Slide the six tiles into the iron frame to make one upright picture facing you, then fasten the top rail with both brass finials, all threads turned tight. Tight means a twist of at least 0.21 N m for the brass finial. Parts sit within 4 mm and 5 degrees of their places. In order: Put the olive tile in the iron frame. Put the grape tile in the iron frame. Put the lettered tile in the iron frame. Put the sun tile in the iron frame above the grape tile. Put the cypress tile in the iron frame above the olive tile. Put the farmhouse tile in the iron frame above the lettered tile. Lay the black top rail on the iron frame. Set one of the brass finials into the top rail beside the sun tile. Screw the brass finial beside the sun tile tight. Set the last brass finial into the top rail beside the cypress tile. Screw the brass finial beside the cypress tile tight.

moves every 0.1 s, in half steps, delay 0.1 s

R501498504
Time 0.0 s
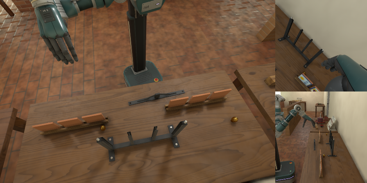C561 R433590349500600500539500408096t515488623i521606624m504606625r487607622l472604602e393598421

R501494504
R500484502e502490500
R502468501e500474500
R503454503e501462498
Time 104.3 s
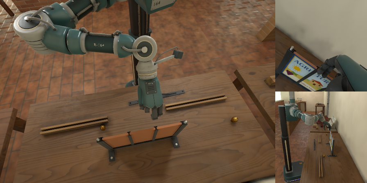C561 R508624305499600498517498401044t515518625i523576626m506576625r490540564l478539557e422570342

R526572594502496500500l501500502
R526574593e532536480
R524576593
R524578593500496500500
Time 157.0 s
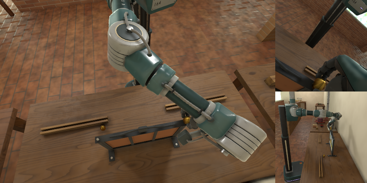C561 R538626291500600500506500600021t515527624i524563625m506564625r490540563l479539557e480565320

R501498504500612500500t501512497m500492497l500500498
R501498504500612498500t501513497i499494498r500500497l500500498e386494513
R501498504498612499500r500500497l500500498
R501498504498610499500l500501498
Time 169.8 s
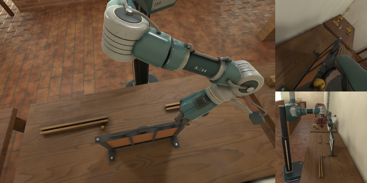C561 R538627291500600500401500486021t514528624i524563625m507565625r490543555l478542550e491554321

R499496504500584500500
R499496504500554500500t503515496
R499496504500524500500
hold
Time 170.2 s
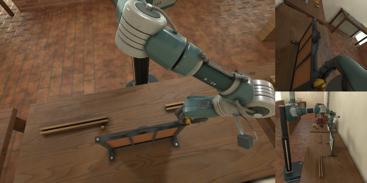C561 R538627291500600501404499527021t515528624i524563625m507565625r490543555l478542550e496554322

hold
R499496504500494500500t501510498i499496499m499496499
R499496504500486500500t500502500i500499500m500499500
R500496502500462500500t500499500i500501500m500501500
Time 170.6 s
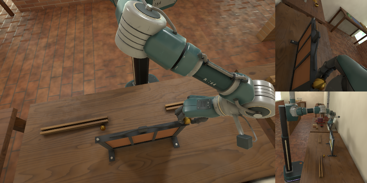C561 R538627291500600501403500524022t516527625i524563625m506565625r490543555l478542550e496554322

R500496502500434500500t499499500i500502500m501502500e484474502
R501498504500410500500t499499500i500502500m500503500
R501500504500396500500t499498500i500503500m500503500
R503500503500388500500t500497499i500503500m500503500e447466500
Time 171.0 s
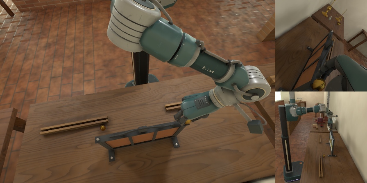C561 R538627291500600500405500468027t515525625i524566625m507568625r490543555l478542550e490548322

R502498501500388500500i500503500
R503498503500388500500t500499500i500503500r500498504l500499503
R501500506500388500500r500499503e410498501
R501500504500388500500t500501500m499501500r500498507l501498506
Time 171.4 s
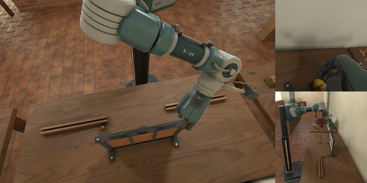C561 R539627291499600500447500415032t515522624i524569625m507569625r490542557l478541552e480543322

R501500504500388498500r500499504l501499503e385524509
R501498504500388498500
R499498504500390500500r500500502l500500502
R501498504500398500500r500499503
